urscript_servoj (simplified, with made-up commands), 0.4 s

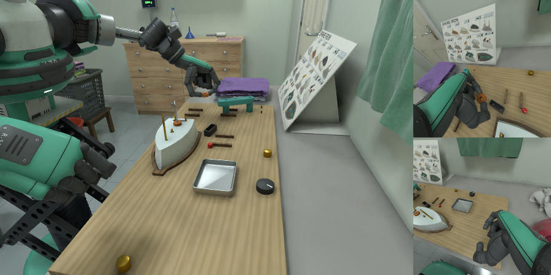R joints 115 100 -106 123 -75 54 -148, 419 -289 156, -17 57 -80, 98 1 -19, 19, tips 17 23 106, 17 71 107, 7 44 74, -10 40 66, -21 39 60. L joints 76 48 -71 124 37 -98 113, 511 129 128, 20 -23 -95, -76 -65 0, 10, tips 18 -29 107, 18 -64 109, 6 -45 63, -10 -42 56, -22 -42 51. Torso joints 218. Base. Camera 669 -533 364, -21 85 -48, 98 21 -4
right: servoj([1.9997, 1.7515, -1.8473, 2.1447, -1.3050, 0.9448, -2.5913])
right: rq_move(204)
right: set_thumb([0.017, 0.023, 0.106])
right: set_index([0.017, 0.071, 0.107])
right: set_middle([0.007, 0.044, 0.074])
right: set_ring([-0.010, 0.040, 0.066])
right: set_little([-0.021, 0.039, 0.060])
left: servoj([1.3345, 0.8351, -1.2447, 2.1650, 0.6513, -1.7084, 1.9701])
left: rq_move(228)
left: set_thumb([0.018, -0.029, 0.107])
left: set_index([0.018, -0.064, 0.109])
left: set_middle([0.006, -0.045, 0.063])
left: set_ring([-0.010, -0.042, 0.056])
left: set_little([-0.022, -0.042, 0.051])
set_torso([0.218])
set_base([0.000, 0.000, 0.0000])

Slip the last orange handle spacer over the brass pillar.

right: servoj([1.9992, 1.7516, -1.8480, 2.1445, -1.3049, 0.9437, -2.5922])
right: rq_move(203)
left: servoj([1.4164, 0.5454, -1.2969, 2.1360, 0.6720, -1.9258, 2.1265])
left: rq_move(255)
left: set_thumb([0.017, -0.031, 0.106])
left: set_index([0.019, -0.058, 0.106])
left: set_middle([0.006, -0.045, 0.065])
left: set_ring([-0.010, -0.042, 0.057])
left: set_little([-0.021, -0.041, 0.052])
set_base([0.000, 0.000, 0.0001])
